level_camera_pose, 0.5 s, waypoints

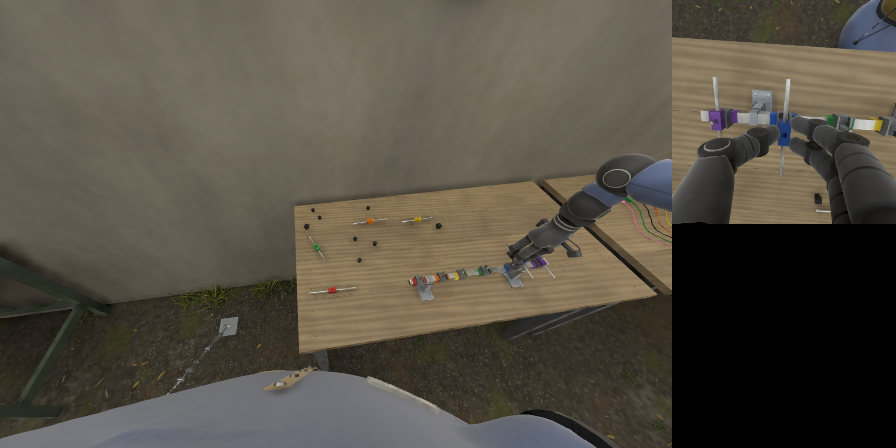R 645 676 409, -1 100 1, -99 -1 -14, 11, tips 0 -17 176, 15 17 178, -15 17 178. Base. Camera 834, 0 77 64, 100 1 0
R661669352499600501401499486011t500500500i500500500m500500500 B500500500

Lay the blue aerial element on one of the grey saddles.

R661670352499600501401500486000t500508497i500494498m500493498
